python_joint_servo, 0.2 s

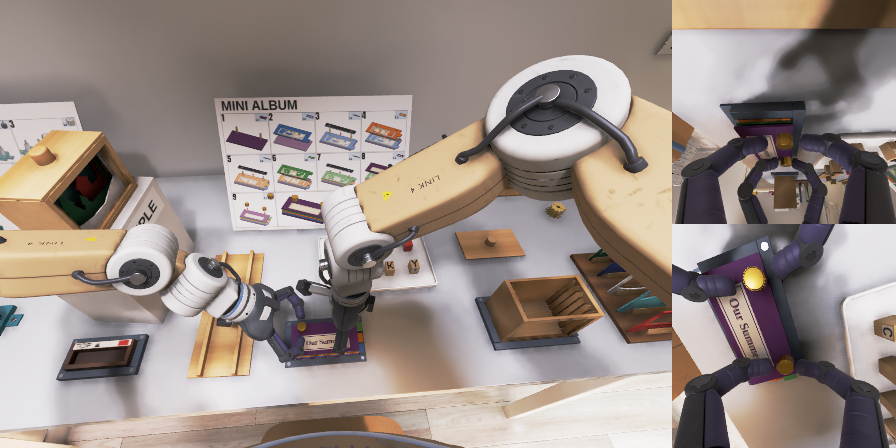R joints 93 -12 -128 89 -52 4 -150, 314 -36 21, 0 0 -100, 95 -31 0, 22, tips 0 -20 130, 0 19 131. L joints 69 30 -105 104 -34 -11 -27, 313 46 23, 1 -58 -82, 100 2 -1, 32, tips 0 25 130, 0 -24 130. Torso joints 597. Base. Camera 92 -2 601, 63 -3 -77, -5 -100 0
right.servo_j([1.630, -0.207, -2.227, 1.556, -0.902, 0.061, -2.627])
right.gripper.move(0.022)
right.move_thumb(0.000, -0.020, 0.130)
right.move_index(0.000, 0.019, 0.131)
left.servo_j([1.201, 0.527, -1.838, 1.823, -0.602, -0.188, -0.473])
left.gripper.move(0.032)
left.move_thumb(0.000, 0.025, 0.130)
left.move_index(0.000, -0.024, 0.130)
torso.move(0.597)
base.move(0.000, 0.000, 0.000)

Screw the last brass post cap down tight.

right.servo_j([1.631, -0.206, -2.225, 1.554, -0.903, 0.064, -2.624])
right.gripper.move(0.021)
right.move_thumb(0.000, -0.017, 0.130)
right.move_index(0.000, 0.017, 0.131)
left.servo_j([1.189, 0.525, -1.844, 1.815, -0.592, -0.199, -0.487])
left.gripper.move(0.038)
left.move_index(0.000, -0.030, 0.135)
